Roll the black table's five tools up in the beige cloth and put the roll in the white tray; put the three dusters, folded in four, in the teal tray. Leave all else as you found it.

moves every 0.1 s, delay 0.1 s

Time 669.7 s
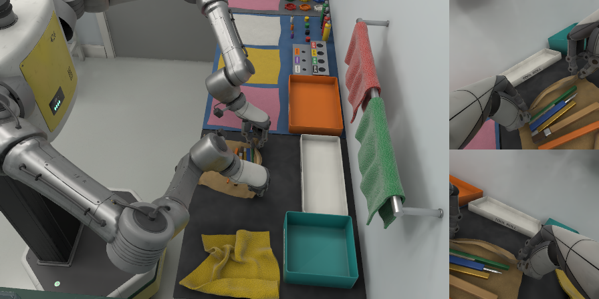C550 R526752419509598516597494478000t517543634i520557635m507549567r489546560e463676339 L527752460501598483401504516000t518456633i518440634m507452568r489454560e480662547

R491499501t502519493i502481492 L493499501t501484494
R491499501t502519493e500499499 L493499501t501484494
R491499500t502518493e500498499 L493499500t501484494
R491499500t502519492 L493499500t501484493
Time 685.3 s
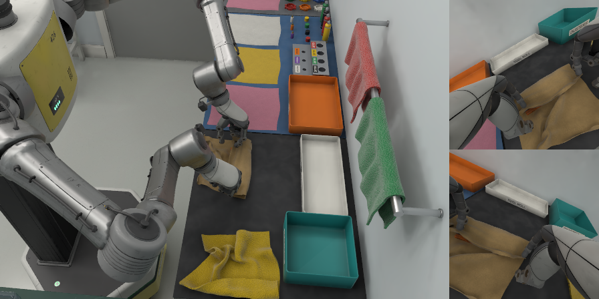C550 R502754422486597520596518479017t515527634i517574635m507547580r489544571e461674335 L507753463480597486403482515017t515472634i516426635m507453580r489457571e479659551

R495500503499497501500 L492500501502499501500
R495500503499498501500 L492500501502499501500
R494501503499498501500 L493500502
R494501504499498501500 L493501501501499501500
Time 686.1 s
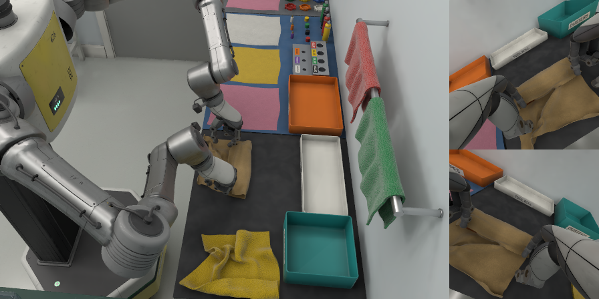C550 R497755425483597517596520483017t515527634i517574635m507547580r489544571e462675337 L502754465478597489403479512017t515472634i516426635m507453580r489457571e478660551

R494500503 L494501502
L496501501
R498500501 L497500500
hold
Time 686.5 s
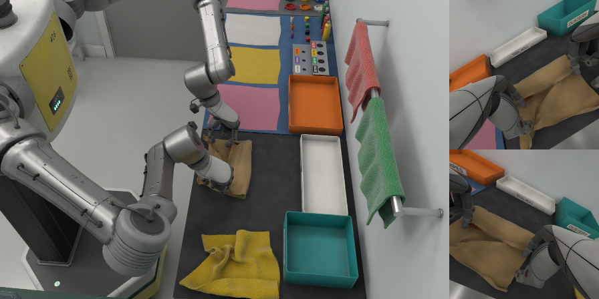C550 R496755426483597517596520483017t515527634i517574635m507547580r489544571e463675337 L500755465478597489403479512017t515472634i516426635m507453580r489457571e478660551

L499499500
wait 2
R498498500 L499498500
R498497500 L498497501
R497494501 L496494502
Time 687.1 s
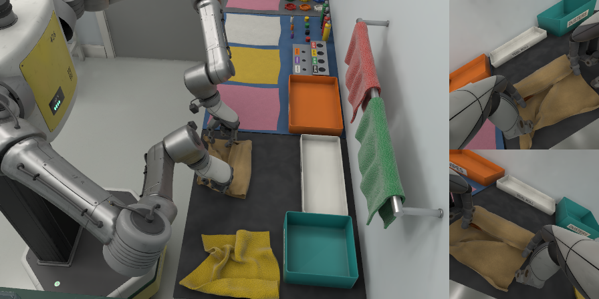C550 R495755426483597517596520483017t515527634i517574635m507547580r489544571e462675337 L500754465478597489403479512017t515472634i516426635m507453580r489457571e478660552

R495492502 L495492503
R493490503 L493490505500500499500e498493504
R492491504499500498500t500502500i499498500 L491491506500499497500t500499500i500501500e498493504
R490493505499500495500t500503499i500497499 L488494508500498495500i500502500
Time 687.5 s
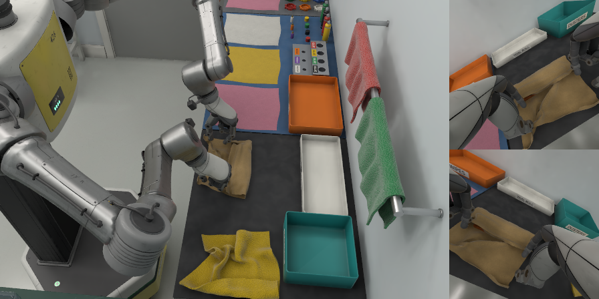C550 R494752427483597517596520483017t515527634i517574635m507547580r489544571e463674337 L498751467479597489403481512017t515472634i516426635m507453580r489457571e477657554

R487496506499499492500t501509498i501491498m500500498r500500498 L486497510500497492500t500492498i501508498m500500498r500500498
R485498507498499490500t500501500i500499500m500500501r500499500 L485499511499496490500t500499500i500502500m500499500r499500500
R484500508498499490500t500504499i500496499m500500499r500500499 L484501511499496490500t500496499i501504499m500500499r500500499
R486503507498499490500t499496501i499503501m500500501r500500501 L485503511500496491500t499504501i499497501m500500501r500500501
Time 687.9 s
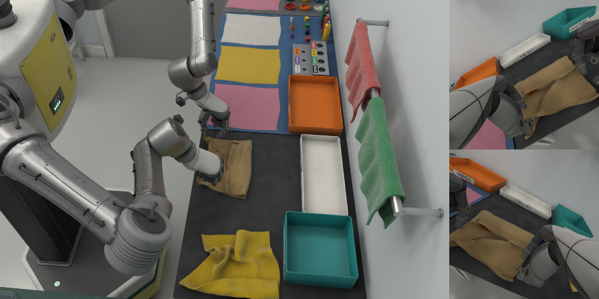C550 R489750429495599515598508484009t516533633i517569635m507547579r489543571e463679340 L493750471491599487401492507011t516468633i517430635m507453579r489457571e474660559

R488504506499499491500t499500500i500499500e500514508 L487504509500497491500t500502501i500499501
R489505505499498493500t500506499i501493499m500500499r500500499e501510508 L489505507500497492500t500495499i500506499m500500499r500500499
R491504504499499495500t500499500i500501500m500500501r500500501 L491504505500498494500t500500501i500501500m500500501r500500501
R494503503499499496500t500505499i500495499m500500499r500500499 L494503503500499496500t500497499i500503499r500500501
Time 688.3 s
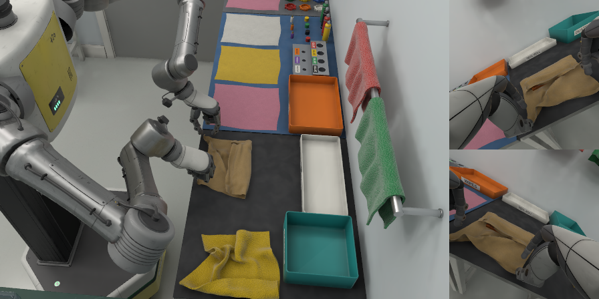C550 R485752431506599513599496485005t516535633i517566634m507547579r489543570e463684343 L488752475504599486400504503009t516468633i517432635m507453579r489457571e472666561

Rt499496501i499504501m500500501r500500501 L496502502t499502501i499497501m500500501r500500501
R498500500500500499500i499503501 L497501501500499499500
hold
hold
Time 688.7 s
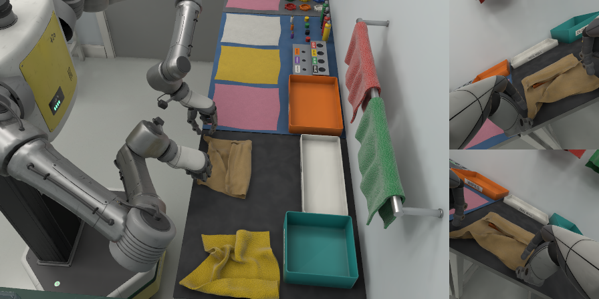C550 R484753432509599513599493486010t516532634i516569635m507547580r489543571e463686344 L487753476507599486400507502011t515469634i516430636m507453580r489457572e471667561

hold
R499500500t500499500i500501500 Lt500501500i500499500
R499501500 L499500499500501500500
R499502500 L499501498
R500503500500499500500 L499503497500502500500
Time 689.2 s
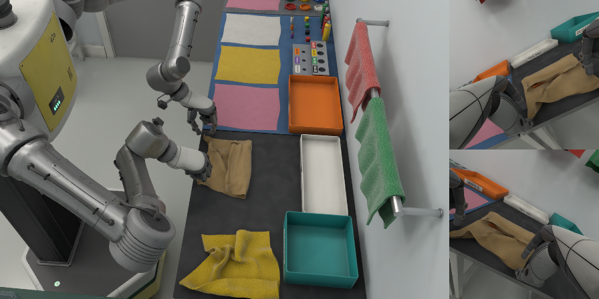C550 R484754432509599513599493486012t515531634i516570635m507547580r489543571e463686344 L487754476507599486400507502013t515470634i516429636m507453580r489457572e471667561

R500504501 L499504496500502500500
R500504501500499500500 L499504497500502500500
R499505500 L499505498
R499505500 L499505498
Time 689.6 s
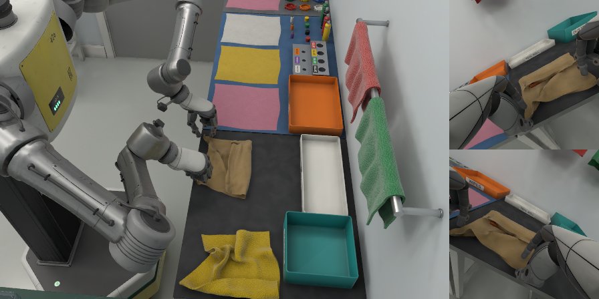C550 R484756433509599513599493487012t515531634i516570635m507547580r489543571e462687344 L487756474506599486400507505013t515470634i516429636m507453580r489457572e471669560

R499505500 L499505498
R499505500 L499505499
R499504500
L499501500
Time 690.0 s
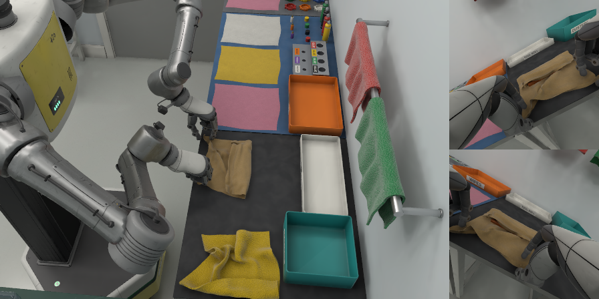C550 R484758433508599513599493487012t515531634i516570635m507547580r489543571e462689344 L487758474506599486400507505013t515470634i516429636m507453580r489457572e471670560

hold
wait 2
Ri500499500 L500500499t500498500i500502500
R500500499t500505499i500494499m500500499r500500499 L501500499
R501500499t500500501i500499500m500500501r500501500 L501499500t500497499i500503499
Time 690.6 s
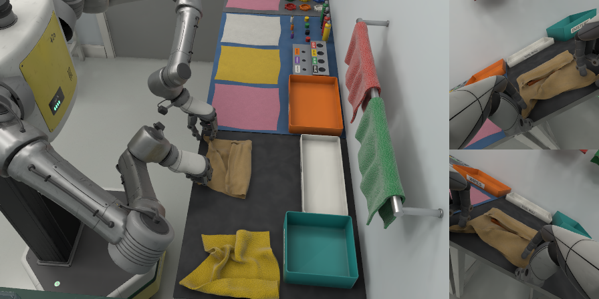C550 R484758433508599513599493487011t515531634i516570635m507547580r489543571e462689344 L487758474506599485400507505012t515469634i516430636m507453580r489457572e471671559

Rt500503500i500497500r500500501 L501499500t501493498i501508498m500500498r500500498
R501499500t500499500i500501500m500500501r500500501 Lt500497500i500503500m499500500r500500499
Rt500504499i501494499m500500498r500500499 L501499500t500498500i500502500m499500500
R501499500t500508498i501490497m500500496r500500497 L501499500t500496499i501504499m500500498r500500498
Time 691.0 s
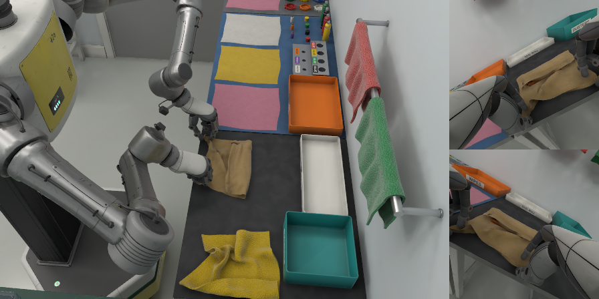C550 R485758433508599513599493487008t516533634i517567635m507547581r489543572e462689344 L488758474506599485400507505004t516464634i517435635m506453579r489457570e471670559

R501499499t500507498i501493498r500500497 Lt500491498i501509498m501500496r500500497
R501499499t500499501i500502501m500500502r500500501 L500499499t500491497i501509497r500500497
Rt499499502i499503503 L501499499t500494498m500500497r500500497
R500499500 Lt500496499i501504499m500500497r500500497
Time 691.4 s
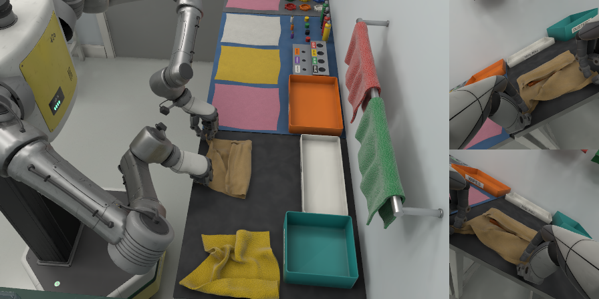C550 R486758432508599513599493487001t516538633i518562634m507547579r489544570e462688344 L489758474506599486400507505000t517457632i518442633m507453576r489457568e472670559

Rt499500500i499500500 Lt500496499m500500497r500500497
Rt500501500 Lt499496499m500500497r500499497
Rt500501500 Lt500495499m500500497r500499497
Ri500498500 Lt500493498i501506498m500500497
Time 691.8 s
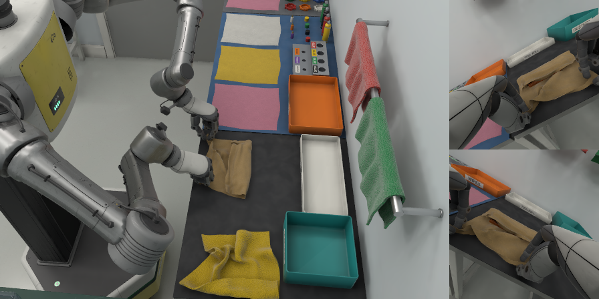C550 R486758432508599513599493487001t516537634i517563635m507547581r489544571e462688344 L489758474506599486400507505000t517457632i518442633m507453572r489456564e472670559

Rt501504500i501496500 Lt501488496i502512495m500500497r500499498
Rt501505500 Lt501487495m500499498
Rt501505500i501496500 Lt501487495i502513494m500499498r500499499
Rt501504500i500496500 Lt501487495r500499499
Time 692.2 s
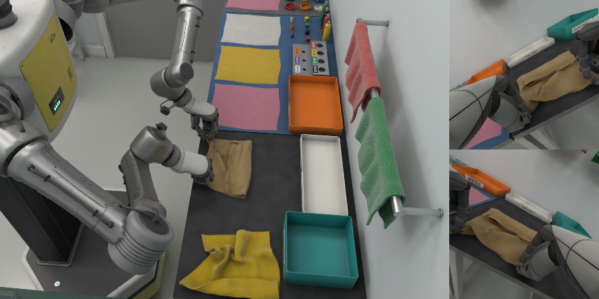C550 R486758432508599513599493487000t517541634i518559635m507547581r489544571e462688344 L489758474506599486400507505000t518456632i519442634m507452569r489455561e472670559

Rt501505500i500496500 Lt501487495m500499499
Rt501505500i500495499 Lt501487495r500499499
Rt501506500i501494499 Lt501487495
Rt501507499 Lt501487495
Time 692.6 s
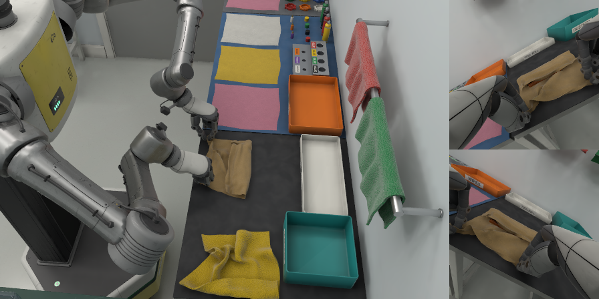C550 R486758432508599513599493487000t517543636i518558636m507547581r489544571e462688344 L489758474506599486400507505000t518456632i518442633m507451568r489454560e472670559

Ri501494498 Lt501487495
Rt501509497i501492498m500500499 Lt501487495
Rt502517494i502485495m500500497r500500497 Lt501487495
Rt503524491i504477491m500500496 Lt501487495
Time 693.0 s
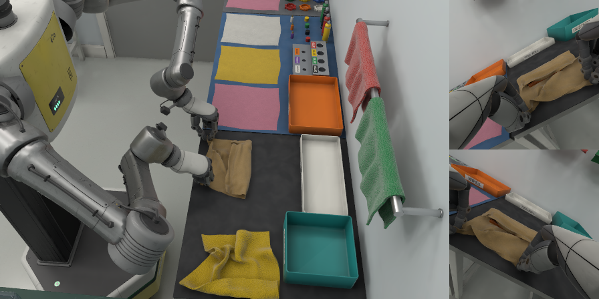C550 R486758432508599513599493487000t517544636i518558636m507547580r489544571e462688344 L489758474506599486400507505000t518456632i518442633m507451568r489453560e472670559

Rt503525490i504477490r500500497 Lt501487495
Rt503526490m500500497r500500497 Lt501487495
R500500500t503526490i504477490m500500497r500500497 Lt501487495
Rt503525490m500500497r500500497e502496500 Lt501487495
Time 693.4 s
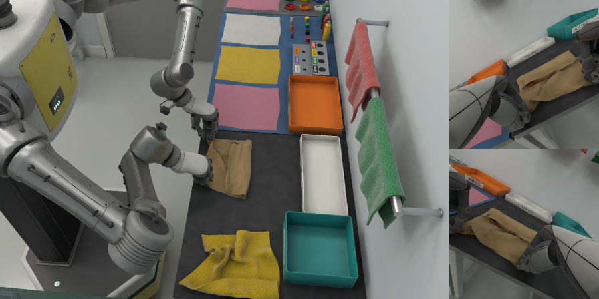C550 R486758432508599513599493487000t517544636i519558636m507547576r489544567e462688344 L489758474506599486400507505000t518456632i518442633m507451568r489453560e472670559

Rt503525490m500500497r500501497 Lt501487495
R500499499t503526490m500500497r500501497 L499500500t501487495
R501499499t503526490m500500497r500501497 Lt501487495
Rt503526490m500500497r500501497 Lt501487495
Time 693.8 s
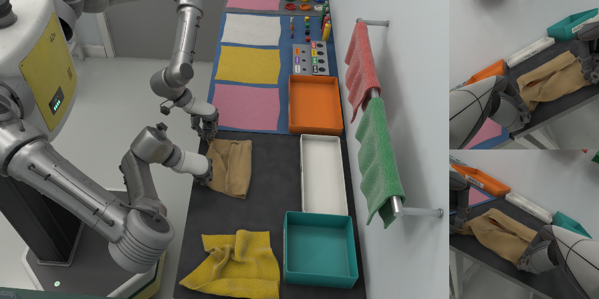C550 R486758432508599513599493487000t517544636i518557636m507547572r489545563e462687344 L489758474506599485400507505000t518456632i518442633m507451568r489453560e472670559

R500500500t503526490m500500497 Lt501487495
Rt503526490m500501498r500501498 Lt501487495
Rt503525490m500501498r500501499 Lt501487495
Rt503525490m500501499 Lt501487495
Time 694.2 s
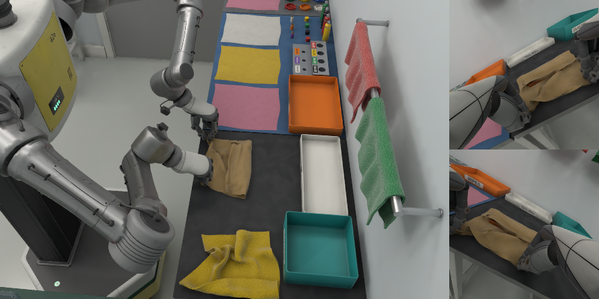C550 R486758432508599513599493487000t517544636i518557636m507548569r489546560e462687344 L489758474506599485400507505000t518456632i518443633m507451568r489453560e472670559

Rt503525490 Lt501487495
Rt503525490 Lt501487495
Rt503525490 Lt501487495i502513495
Rt503525490 Lt501487495
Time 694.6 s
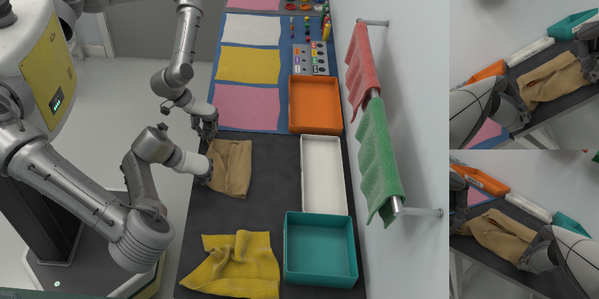C550 R486758432508599513599493487000t517544636i518557636m507548568r489546560e462687344 L489758474506599486400507505000t518456632i518443633m507451568r489453560e472670559

Rt503525490 Lt501487495
Rt503525490 Lt501486495i502514494
Rt503525490 Lt501486495
Rt503525490 Lt501485494
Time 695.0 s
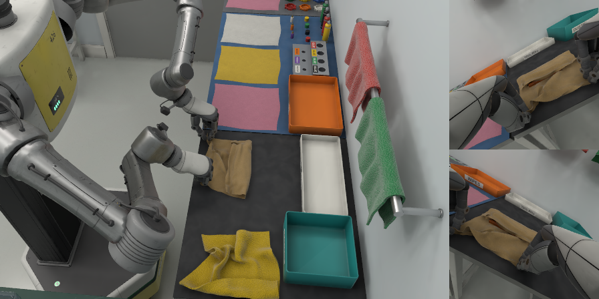C550 R486758432508599513599493487000t517544636i518557636m507548568r489546560e462687344 L489758474506599486400507505000t518457633i518443634m507451568r489453560e472670559

Rt503525490 Lt501485494
Rt503525490 Lt501485494
Rt503525490 Lt501485494
Rt503525490 Lt501485494
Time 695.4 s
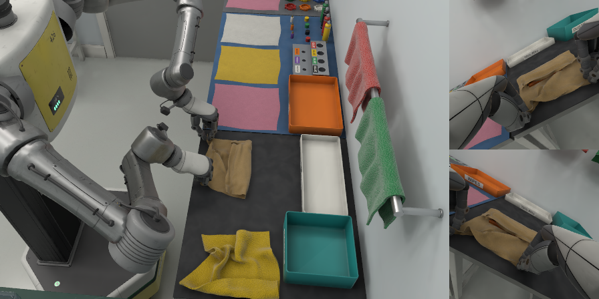C550 R486758432508599513599493487000t517544636i518557636m507548568r489546560e462687344 L489758474506599485400507505000t518456633i518443634m507451568r489453560e472670559

Rt503525490 Lt501486494
Rt503525490 Lt501486494
Rt503525490 Lt501486494
Rt503525490 Lt501486495
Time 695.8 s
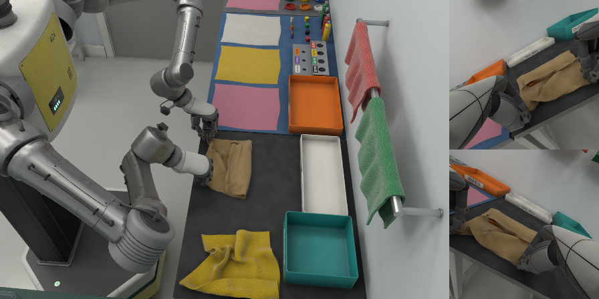C550 R486758432508599513599493487000t517544636i518557636m507548568r489546560e462687344 L489758474506599486400507505000t518456632i518443634m507451568r489453560e472670559

Rt503525490 Lt501486495
Rt503525490 Lt501486495
Rt503525490 Lt501485494
Rt503525490 Lt501485494
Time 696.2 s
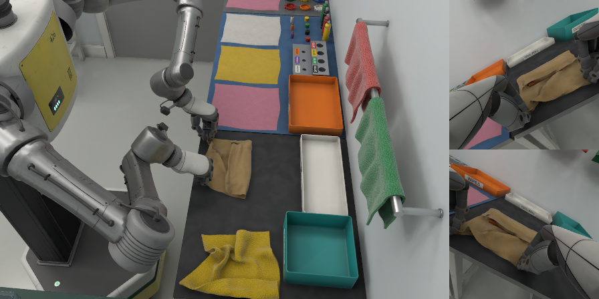C550 R486758432508599513599493487000t517544636i518557636m507548568r489546560e462687344 L489758474506599485400507505000t518456633i518443634m507451568r489453560e472670559

Rt503525490 Lt501486494i503515494
R500499500t503525490 Lt501486494
R500498500t503525490 L500497500t501486495
R501496499t503526490 L501496500t501485494
R501495499t503523492i504479492 L502495499t501485494
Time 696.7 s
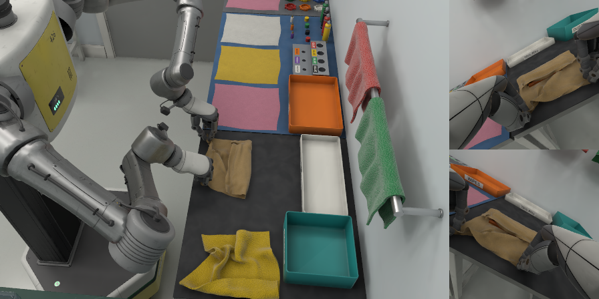C550 R487758432508599513599493487000t517544636i518557636m507548568r489546560e462687344 L489758474506599486400507505000t518456633i519442634m507451568r489453560e472670559

R502495499t502517495i502485495 L502495499t501485495i502516493
R502495499t502514495i502488496 L503494500t501485495
R502494499t502516495i502489496 L503494500t501485495
R502494499t502518494i502486495 L503495499t501485494i500517493
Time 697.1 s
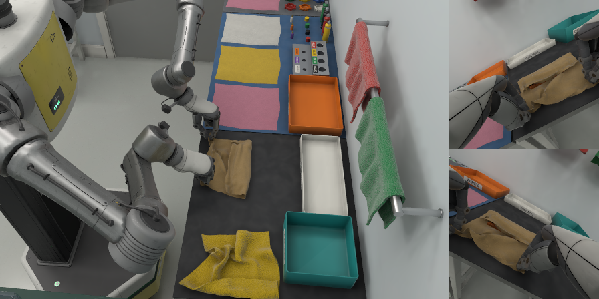C550 R488756432508599513599493487000t517544636i518554635m507548568r489546560e462685343 L491756474506599486400507505000t518455633i521442635m507451568r489453560e472668560

R503495498t503521493i503484493 L503496499t501485494i500518492
R504496498t503523492i504482492 L504496500t501485494
R504496498t503525491i504480491 L504496500t501485494
R503496498t501506499i500501501r500500501 L504496500t501484494
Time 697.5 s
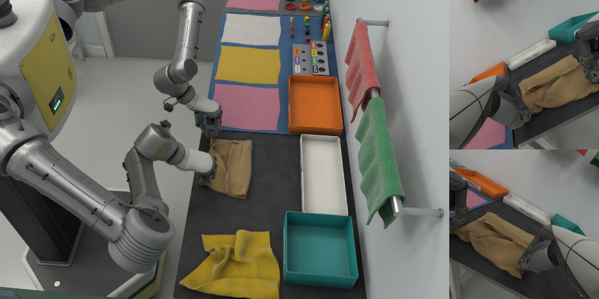C550 R490754431509599513599493487000t517544636i518555635m507548568r489546560e463684342 L493754474506599486400507505000t518455633i518442635m507451568r489453560e472666560

R503497498t500501498m500499505r500498505 L504496500t501484494
R502497499t500500498i501500500m500499508r500498507 L504496500t501484494
R502498499i500499500m500499509r500498507 Lt501484493
Rt501504498i500498499m500500506r500499505 Lt501484493
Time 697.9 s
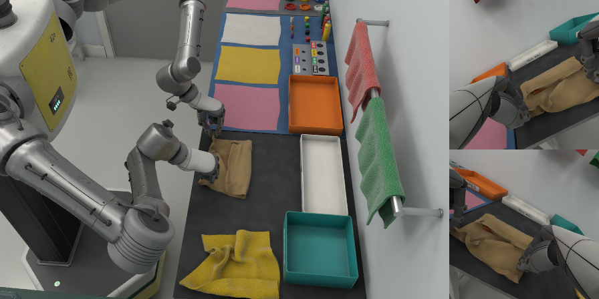C550 R491753431508599513599493487000t517543635i518556636m507547574r489544566e463683342 L495753474506599486400507505000t518455633i518442635m507451568r489453560e472665560

Rt501507498i500496499m500500502 Lt501484493
Rt501507498i501495498m500500499r500500499 Lt501484494
Rm500500497 Lt501484494
Rr500501497 Lt501484494
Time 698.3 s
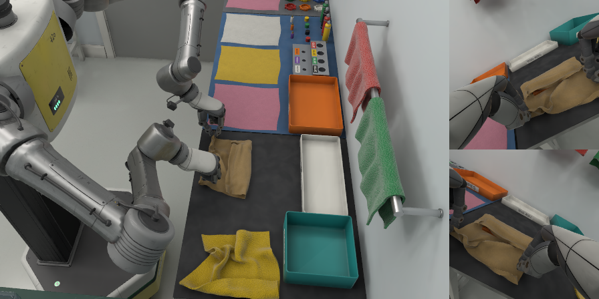C550 R491753431508599513599493487000t517544635i518556636m507547577r489544568e463683342 L495753474506599486400507505000t518455633i518442635m507451568r489453560e472665560

Rm500500498 Lt501484493i503518492
Rt501505498 Lt501484493
Ri501496499m500500499 Lt501484493
Lt501484494
Lt501484494
R499499500t500501499i500499499m500500501 Lt501484494
R498499500t499492500i499508501m500500503r500499503 Lt501484493
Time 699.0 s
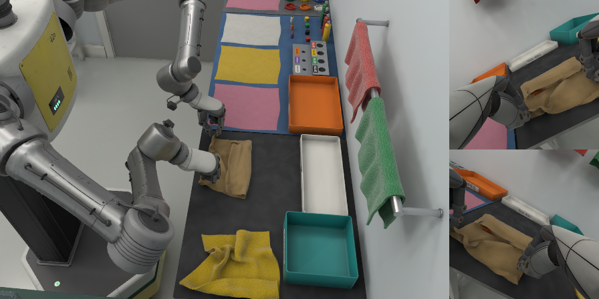C550 R491753431508599513599493487000t517544634i519557636m507547574r489545566e463683342 L495753474506599486400507505000t518455633i518442635m507451568r489453560e472665560

R497498500t498484500i498517501m500500506r500499505e502497501 Lt501484493
R496498501t497483500i498518500r500499505 Lt501485493
R495498501t498489500i498511499 Lt501484494
R494499502 Lt501484494
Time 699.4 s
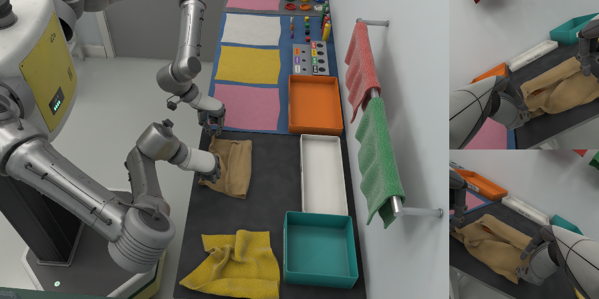C550 R491753431509599513599493487015t515529634i517572636m507547580r489543571e463682342 L495753474506599486400507505000t518455633i518442635m507451568r489453560e472665560

R493498502500500499500 Lt501484494
R493498501i500501500 Lt501485493
R494499501t500501500 Lt501485493
R494500502t500499500i500502500 Lt501485493
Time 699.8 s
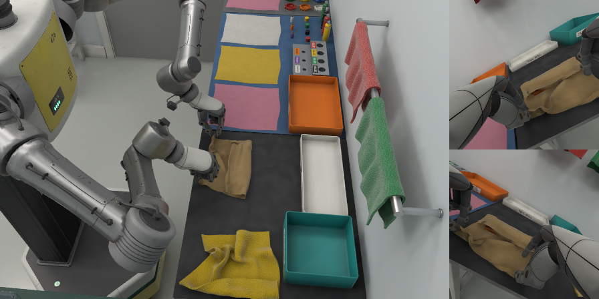C550 R488752432509599513599492487018t515526634i516575636m507547580r489543571e463684343 L495753474506599485400507505000t518455633i518442635m507451568r489453560e472665560

R495501502t500496500i500505500 Lt501484494
R495502501 Lt501484494
R495503501 Lt501484494
R496504501t500499500 Lt501485494
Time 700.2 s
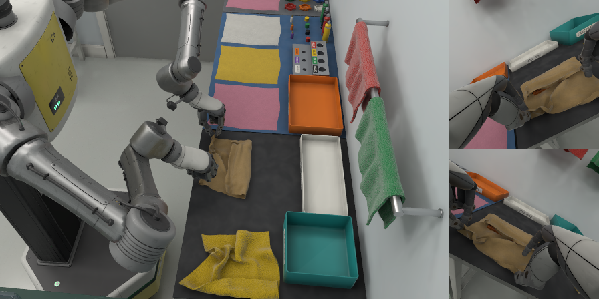C550 R486753432509599513599492487024t514523634i516579636m507547580r489543571e463685344 L495753474506599485400507505000t518455633i518442635m507451568r489453560e472665560

R497503500i500499500 Lt501485494
R498501500 Lt501485494
Lt501485494
Ri500499500 Lt501485494
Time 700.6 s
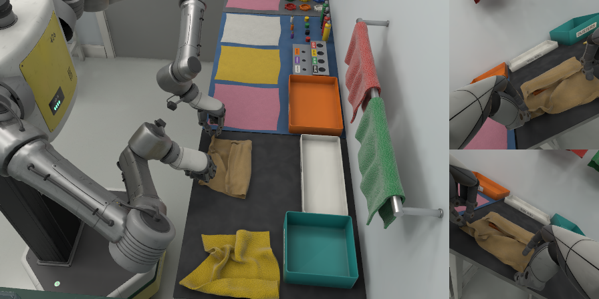C550 R486755433509599513599492487023t514523634i516578636m507547580r489543571e462686344 L495753474506599485400507505000t518455633i518442635m507451568r489453560e472665560

Rt500501500 Lt501485494
Lt501485494
Lt501485494
R499500500 Lt501485494
Lt501485494
R499502499 Lt501485494
R500503499 Lt501485494
R501504498e501498500 Lt501485494
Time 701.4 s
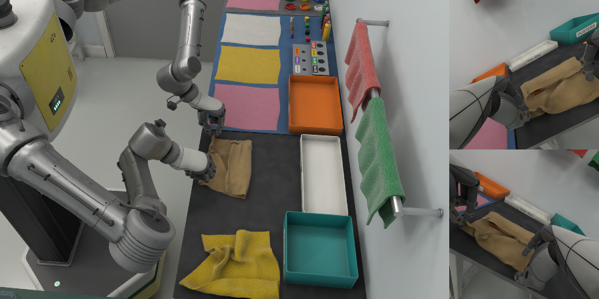C550 R486755433509599513599492487023t514523634i516578636m507547580r489543571e462687344 L495753474506599485400507505000t518455633i518442635m507451568r489453560e472665560

R501505498 Lt501485494
R501505498 Lt501485494
R500504499 Lt501485494
R500503499 Lt501485494
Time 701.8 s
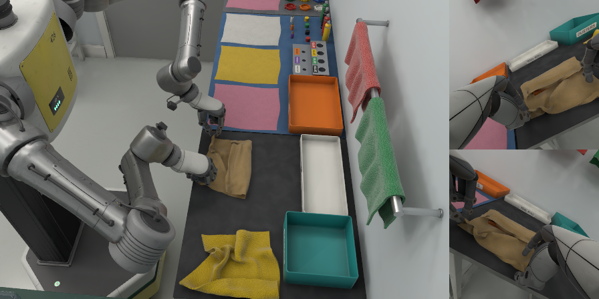C550 R486757432509599513599492487023t514523634i516578636m507547580r489543571e462687344 L495753474506599485400507505000t518455633i518442635m507451568r489453560e472665560

Lt501485494
Lt501485494
Lt501485494
Lt501485494
Lt501485494
Ri500499500 Lt501485494
Rt500501500i500497500 Lt501485494
R500501500500500499500t500506499i500493499m500500499r500500498 Lt501485494
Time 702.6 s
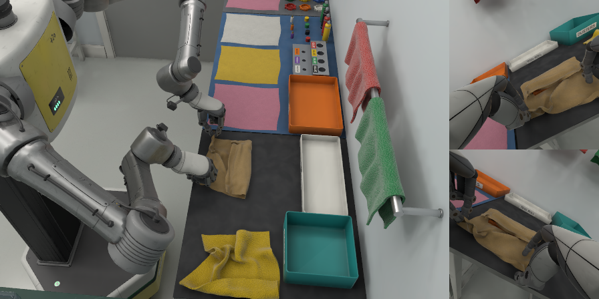C550 R486758432509599513599493487022t514524634i517577636m507547580r489543571e462687343 L495753474506599485400507505000t518455633i518442635m507451568r489453560e472665560

R501501499t501512498i501488497m500500496r500500497 Lt501485494
R501501499500500498500t502518496i502484496r500500497 Lt501485494
R501500500t501515497i502487497m500500497r500500497 Lt501485494
R500499500t500510498i501491498m500500497r500500497 Lt501485494
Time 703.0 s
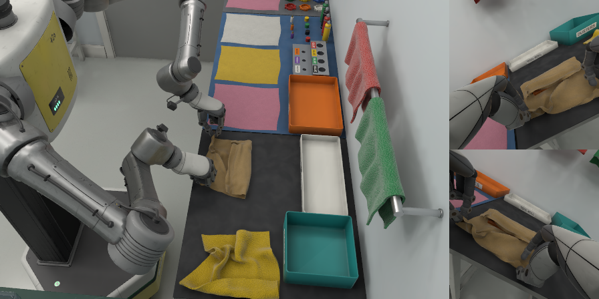C550 R487759432511599513599491487000t517539631i518561632m507547576r489543568e462688344 L495753474506599486400507505000t518455633i518442635m507451568r489453560e472665560

R501499500500500499500t498489503i498511503m499500500r500500499 Lt501485494
Rt498490503i498510503m499500505r500500504 Lt501485494
R500499499500500499500t498491503i498509503r500500505 Lt501485494
R500499499i499504501m500500504 Lt501485494
